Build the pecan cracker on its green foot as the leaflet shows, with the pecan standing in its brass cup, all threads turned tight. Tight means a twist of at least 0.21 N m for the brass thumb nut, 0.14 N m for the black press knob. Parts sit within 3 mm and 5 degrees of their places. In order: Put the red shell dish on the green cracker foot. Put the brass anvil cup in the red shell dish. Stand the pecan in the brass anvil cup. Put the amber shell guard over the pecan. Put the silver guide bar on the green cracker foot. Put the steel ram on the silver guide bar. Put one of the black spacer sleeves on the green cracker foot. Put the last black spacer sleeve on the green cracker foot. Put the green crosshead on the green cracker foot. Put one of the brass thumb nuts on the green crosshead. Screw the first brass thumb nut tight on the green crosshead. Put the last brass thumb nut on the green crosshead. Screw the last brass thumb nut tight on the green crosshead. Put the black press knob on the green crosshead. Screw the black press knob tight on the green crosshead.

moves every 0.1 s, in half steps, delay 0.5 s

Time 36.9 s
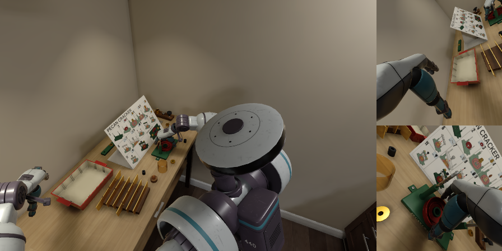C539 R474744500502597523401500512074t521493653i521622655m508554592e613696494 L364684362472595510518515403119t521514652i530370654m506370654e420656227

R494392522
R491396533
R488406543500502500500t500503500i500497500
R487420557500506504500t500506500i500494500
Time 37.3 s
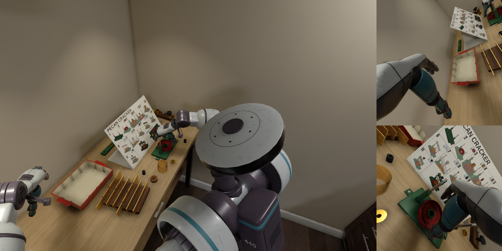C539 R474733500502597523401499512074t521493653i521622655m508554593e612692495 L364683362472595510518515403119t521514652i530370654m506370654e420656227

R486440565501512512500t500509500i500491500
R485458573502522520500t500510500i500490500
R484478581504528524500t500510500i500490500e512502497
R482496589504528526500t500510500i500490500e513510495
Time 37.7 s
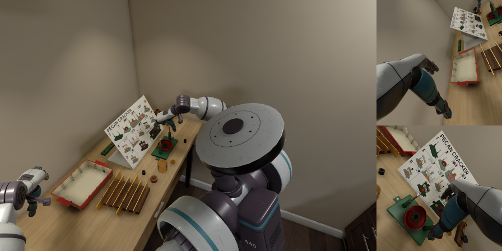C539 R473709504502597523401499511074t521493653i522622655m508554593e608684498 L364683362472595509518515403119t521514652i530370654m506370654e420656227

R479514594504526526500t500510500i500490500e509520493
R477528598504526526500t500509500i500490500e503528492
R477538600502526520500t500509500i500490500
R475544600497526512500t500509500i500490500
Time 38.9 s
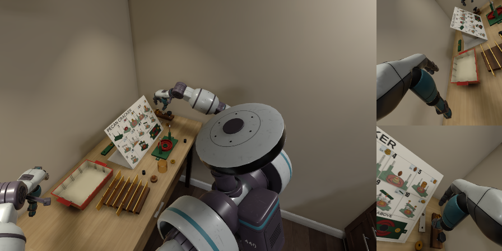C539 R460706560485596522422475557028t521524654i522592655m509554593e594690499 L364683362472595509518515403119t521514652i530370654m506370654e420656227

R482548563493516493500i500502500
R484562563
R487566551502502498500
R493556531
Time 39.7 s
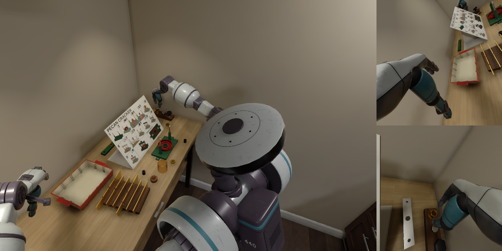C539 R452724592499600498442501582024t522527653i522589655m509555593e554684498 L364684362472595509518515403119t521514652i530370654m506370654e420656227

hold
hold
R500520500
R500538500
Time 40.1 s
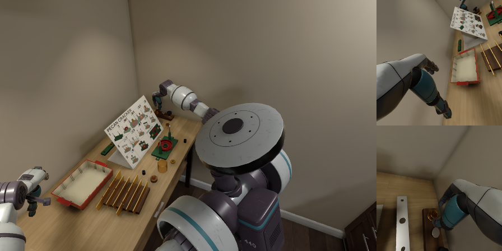C539 R451732596500600499443501582024t522527653i522589655m509555593e549685496 L364684362472595509518515403119t521514652i530370654m506370654e420656227

R498544500
R498536500
R500522500
hold
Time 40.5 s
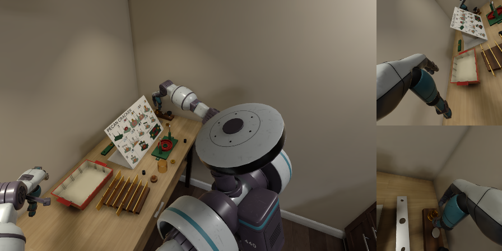C539 R450732596500600500443500582024t522527653i522589655m509555593e549685496 L364684362472595510518515403119t521514652i530370654m506370654e420656227

hold
Rt500502500i500498500
Rt500505500i501494500
Rt500509500i501491500
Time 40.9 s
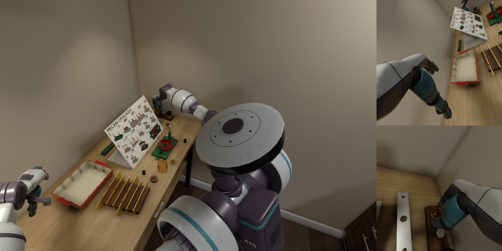C539 R450740596500600500443500582024t522527653i522589655m509555593e548688495 L364684362472595509518515403119t521514652i530370654m506370654e420656227

Rt500511500i501489500
Rt500503499i500496499m500500499
Rt501507498i501493498m500500496
Rt501512496i502488496
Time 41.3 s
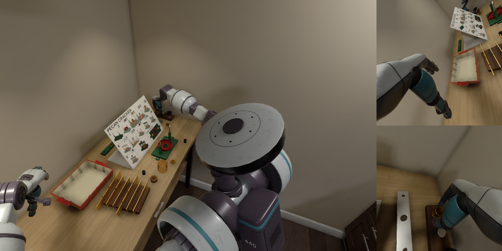C539 R450741596500600500443500582023t522528653i522589655m509555593e548689495 L364683362472595510518515403119t521514652i530370654m506370654e420656227

Rt501513497i502487497m500500496
Rt501514497i502487497m500500496
Rt501513497m500500496
Rm500500496
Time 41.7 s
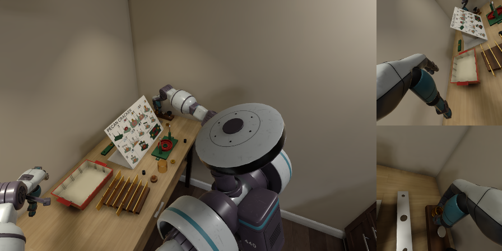C539 R450741596500600500443500582013t522534654i523582656m509555593e548689495 L364684362472595510518515403119t521514652i530370654m506370654e420656227

Rm500500496
Rt501509498i501491497m500500496
R500496500t500505499i500495499m500500496
R500478500m500500496
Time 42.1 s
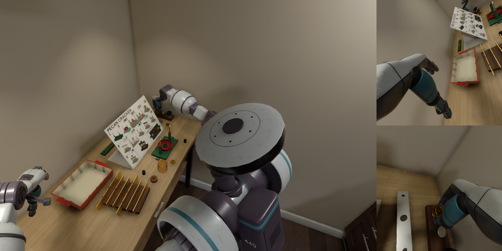C539 R450741596500600500443500582012t522535653i524581655m509555588e548689495 L364684362472595510518515403119t521514652i530370654m506370654e420656227

R500454496m500501498
R504428478i501493498e539482514
R510412457t500507499i501492498m500501499e558486519
R520416436t500508498i501491497e573496517
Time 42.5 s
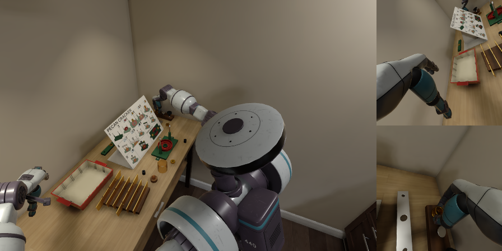C539 R450741596500600500443500582012t522535653i524581655m509555583e548689495 L364683362472595510518515403119t521514652i530370654m506370654e420656227

R522430420t501510498i501490498e577502513
R524442410498490500500t501512497i501489497
R525452406496480500500t502513497i502488497
R525458402496474500500i502487496
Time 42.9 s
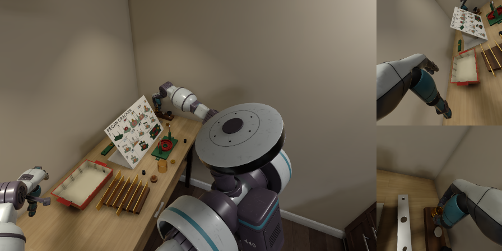C539 R450733594500600500443500582014t522535653i523582655m509556580e551687497 L364684362472595510518515403119t521514652i530370654m506370654e420656227

R526462398496472500500t501513497
R528468398496472500500e564498500
R526470398496474500500e560494500
R526472396496474500500e554494499
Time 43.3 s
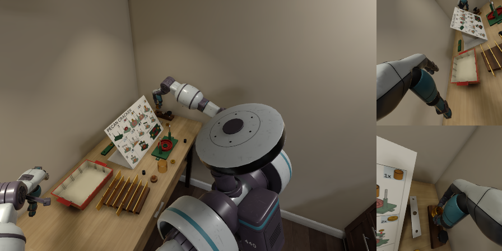C539 R454718581499600501442498581013t521534653i523581655m509556579e568687500 L364683362472595510518515403119t521514652i530370654m506370654e420656227

R528476394496474498500
R528480396498472498500
R526488396498468500500
R526502396496470500500
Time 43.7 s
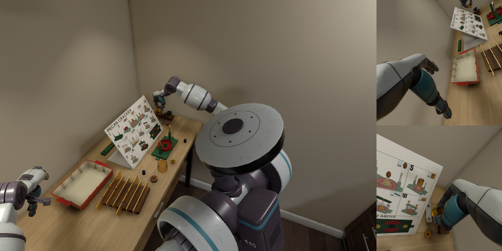C539 R460708557499600501426498567013t522535653i523580654m509556579e584688501 L364683362472595510518515403119t521514652i530370654m506370654e420655227

R527516400496478500500
R525538406496488500500e543506490
R522556416
R516578431
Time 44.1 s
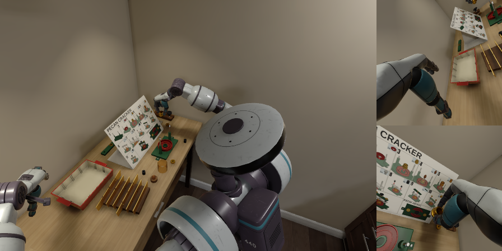C539 R466703534499600502414498552013t522535653i523580654m509556579e595687500 L364684362472595510518515403119t521514652i530370654m506370654e420655227

R513594449
R509596471
R505586486
R503562492
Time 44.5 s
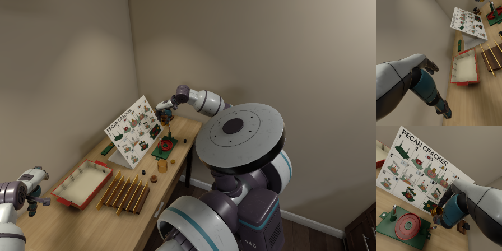C539 R471707512499600501407498537013t522535653i523580654m509556579e605688498 L364683362472595510518515403119t521514652i530370654m506370654e420655227

R500536496
R500514498
hold
hold
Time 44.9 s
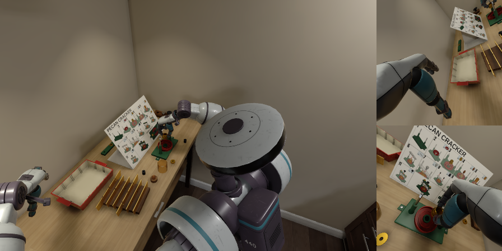C539 R474725501499600500407499537013t522535653i523580654m509556579e612694494 L364684362472595510518515403119t521514652i530370654m506370654e420655227

hold
R500502502
R498506502502500498500
R498508500
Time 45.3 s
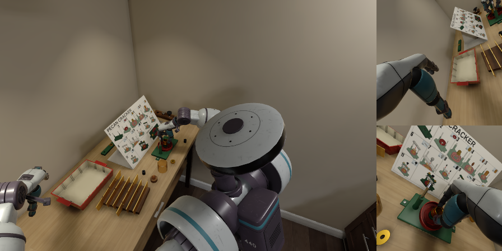C539 R474735500499600500407499537013t522535653i523580654m509556579e613697493 L364683362472595510518515403119t521514652i530370654m506370654e420655227

R498508500502500498500
R498506500
R498506500
R500506500
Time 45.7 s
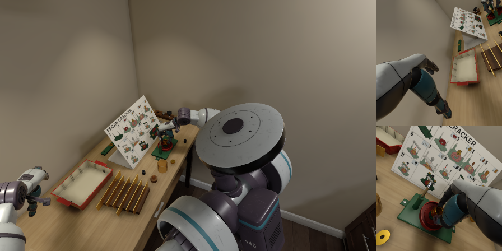C539 R474735500499600500407499537013t522535653i523580654m509556579e613697493 L364683362472595510518515403119t521514652i530370654m506370654e420656227

R500508500
R500512500
R500498500
hold
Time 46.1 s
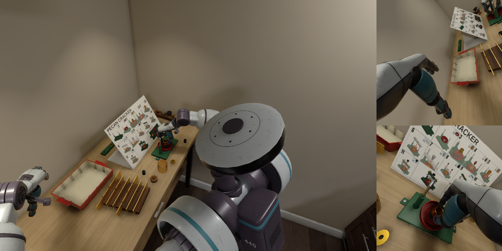C539 R474737500501600501407500537013t522535653i523580654m509556579e612698493 L364684362472595510518515403119t521514652i530370654m506370654e420656227

hold
hold
hold
hold
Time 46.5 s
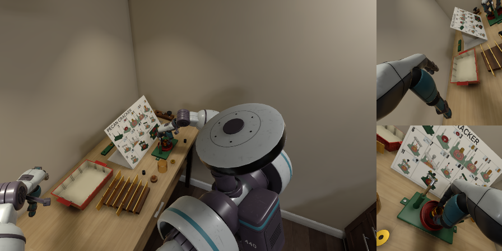C539 R474738500500600502407500537013t522534653i523580654m509556579e612699492 L364683362472595510518515403119t521514652i530370654m506370654e420655227

R500496500
R500492500
hold
hold
hold
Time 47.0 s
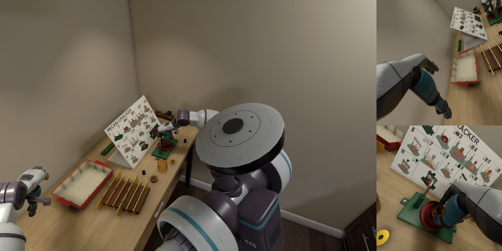C539 R474737500501600501407500537013t522534653i523580654m509556579e612699493 L364684362472595510518515403119t521514652i530370654m506370654e420656227

R500500500
R500502498500500498500
R500504498
R500506498
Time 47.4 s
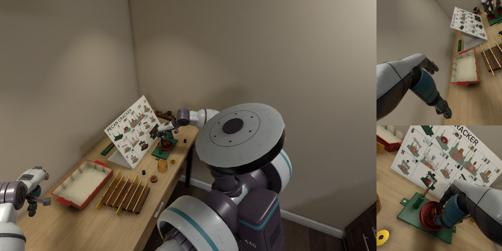C539 R474737500501600501407500537013t522534653i523580654m509556579e612698493 L364683362472595510518515403119t521514652i530370654m506370654e420656227

R502506500
R502508500
R500508500
R500510500
R500508500
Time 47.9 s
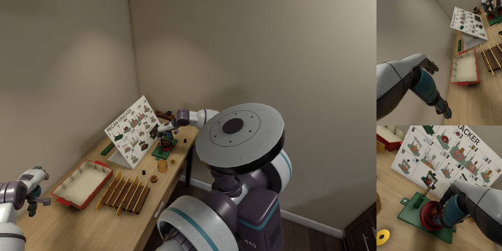C539 R474737500501600501407501537013t522534653i523580654m509556579e612699493 L364684362472595510518515403119t521514652i530370654m506370654e420656227

hold
hold
Rt500511497i501491498
Rt500504499i500497499
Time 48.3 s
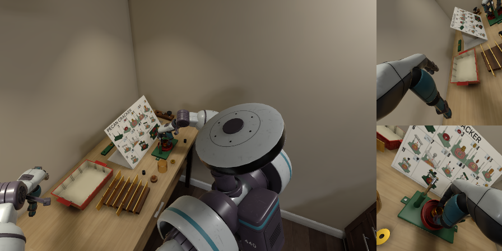C539 R474739500501600501407501537013t522534653i523580654m509556579e612699492 L364683362472595510518515403119t521514652i530370654m506370654e420656227

Rt500499500i500500499
Ri500500499
Rt500499500i500501500
Rt500499500
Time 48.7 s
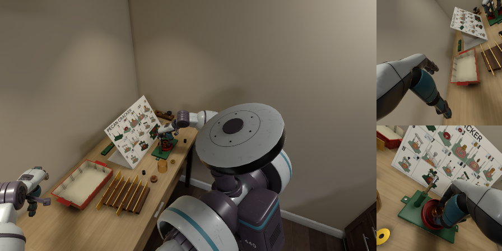C539 R474740500501600501407501537013t522534653i523580654m509556579e612699492 L364683362472595510518515403119t521514652i530370654m506370654e420656227

Rt500497500i499502500
Rt500496500i499503500
hold
Ri500502500m500499505
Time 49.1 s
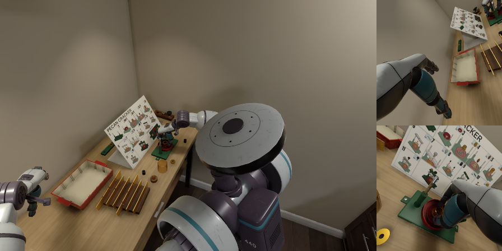C539 R474740500501600501407501537015t522533653i523582654m509556579e612699492 L364683362472595510518515403119t521514652i530370654m506370654e420656227

Rt500499500m500498509
Ri500501501m500498509
Rm500499508
Ri500501500m500500503
Rm500500503
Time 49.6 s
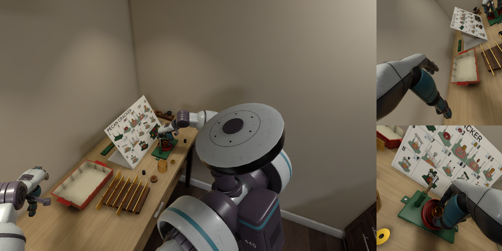C539 R474740500501600501407501537021t521529653i523585654m509556579e612699492 L364683362472595510518515403119t521514652i530370654m506370654e420656227

R500498500m500501503
R500482500
R500462500
R498434498
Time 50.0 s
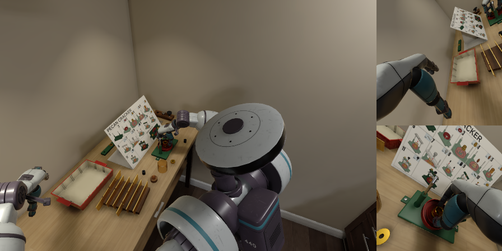C539 R474740500501600501407501537021t521529653i523587655m509554589e612699492 L364683362472595510518515403119t521514652i530370654m506370654e420656227

R498412496
R497400488
R496402480t500502500e476468518
R495414469500498500500t500503500i500497500e474470516
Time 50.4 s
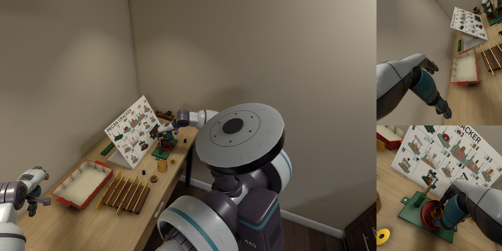C539 R474737500501600502407501537022t521529653i523588654m509554593e612699492 L364684362472595510518515403119t521514652i530370654m506370654e420656227

R494430459502494500500t500504500i500498500m500500499
R494452455506484505500t500501500i500501500m499500500
R496470453509474509500i500499500
R496484451511470511500t500504499i500497499
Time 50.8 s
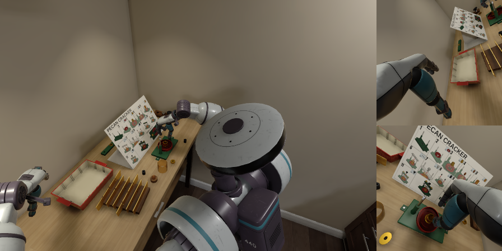C539 R474718498501600502407500537022t521529653i523588654m509555593e609694495 L364683362472595509518515403119t521514652i530370654m506370654e420656227

R495494445511468511500t500501500i499500500
R494506439511468511500t500499500m501500500
R492514435511468513500t500503499i500497500m501500499
R492524431511468513500t501509498i501491498m500499496
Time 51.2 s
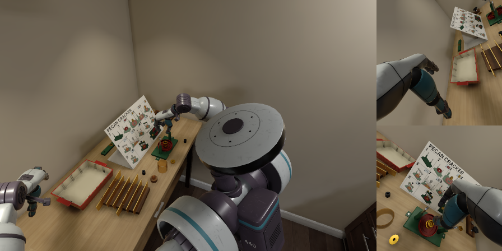C539 R472705489498600505404497529018t521532653i523587654m508555592e605690497 L364684362472595510518515403119t521514652i530370654m506370654e420656227

R493530427509468509500t501513497i502488497
R489534423506468501500t500496501i500502501m500500502
R485536422503468492500m500500503
R484536430501468486500t499490502
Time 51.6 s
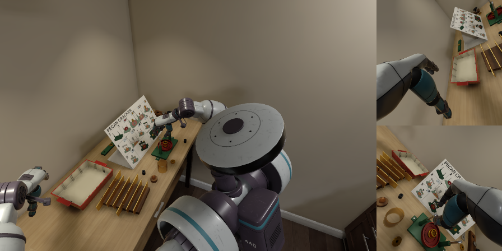C539 R471704477488598513401487504017t521532653i522586654m508555593e608691497 L364683362472595510518515403119t521514652i530370654m506370654e420656227

R488534437499466484500e447510505
R489532443499466486500
R491530447501468486500
R492532451501472488500
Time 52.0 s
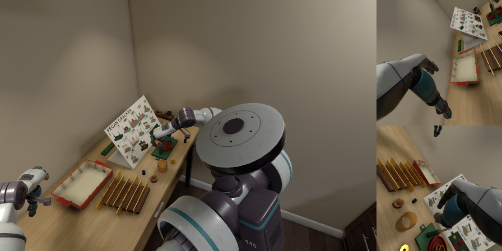C539 R468711461481597516403484479008t522539652i524580654m509554591e607695495 L364683362472595509518515403119t521514652i530370654m506370654e420656227

R490534455499476490500
R490548453499486494500
R492560451
R495556465
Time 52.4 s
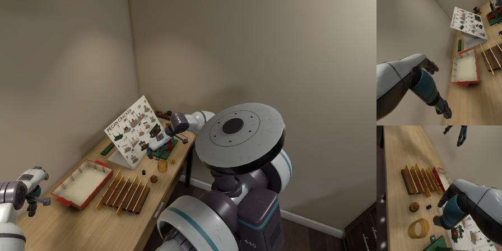C539 R466718447488598513411495456016t521532653i523584655m508554592e596699496 L364684362472595509518515403119t521514652i530370654m506370654e420656227

R498540482500500500500
R501522494
hold
hold
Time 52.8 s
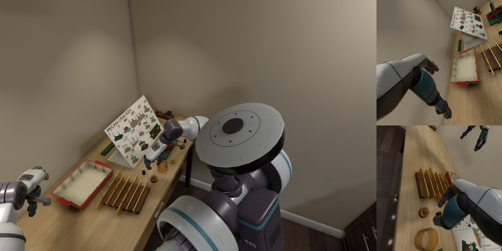C539 R464728437492599512418500443017t521532653i523584655m508554592e586703495 L364684362472595509518515403119t521514652i530370654m506370654e420656227

hold
R498518500
R498536500
R500542500
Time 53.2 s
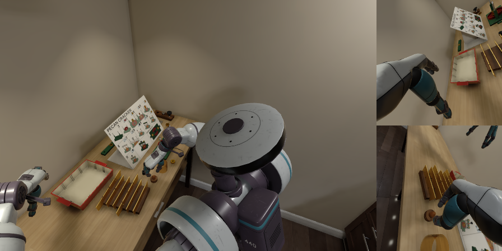C539 R463735433492599512418500443017t521532653i523584655m508554592e585709492 L364683362472595510518515403119t521514652i530370654m506370654e420655227

R500534502
R500520500
R500506500
hold
Rt500502500i500499500
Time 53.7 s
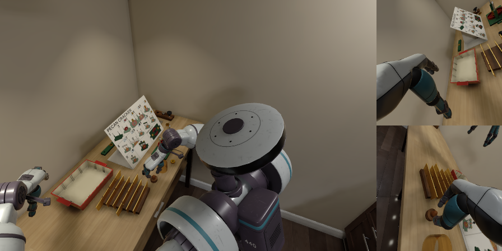C539 R463739433492599512418500443017t521532653i523584655m508554592e586711491 L364684362472595510518515403119t521514652i530370654m506370654e420655227

Rt500506500i500495500
Rt500509500i501492500
Rt500511500i501489500
Rt500502500i500497500
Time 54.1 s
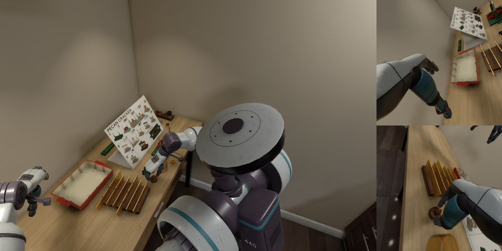C539 R463744433492599512418500443017t521532653i523584655m508554592e588712490 L364683362472595510518515403119t521514652i530370654m506370654e420655227

Rt500504498i500495498m500500498
Rt501507497i501492497m500500496
hold
Rt501508498m500500496
Rm500500496
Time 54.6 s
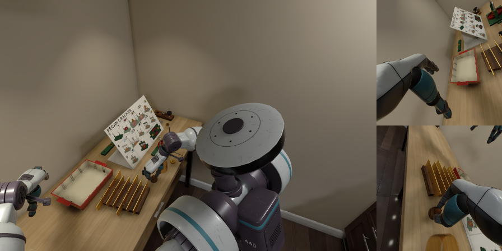C539 R463744433492599512418500443005t521540653i524577655m508554592e588712490 L364683362472595510518515403119t521514652i530370654m506370654e420655227

Rm500500496
Rm500500496
hold
R500496500m500500496
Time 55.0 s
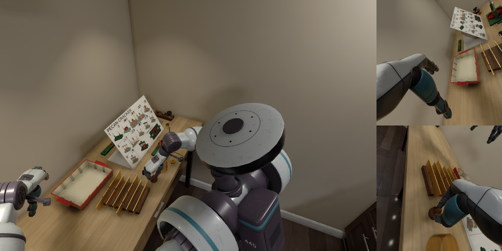C539 R463744433492599512418500443004t521540652i524575654m509554589e588712490 L364684362472595510518515403119t521514652i530370654m506370654e420655227

R500478500
R500454502
R501428514m500501498e490460521
R505410531
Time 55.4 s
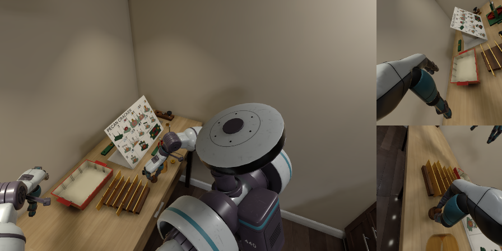C539 R463744433492599512418500443004t521540652i524575654m509554584e588712490 L364683362472595510518515403119t521514652i530370654m506370654e420655227

R507408551
R512416565
R513426580500512498500
R512434587500524498500
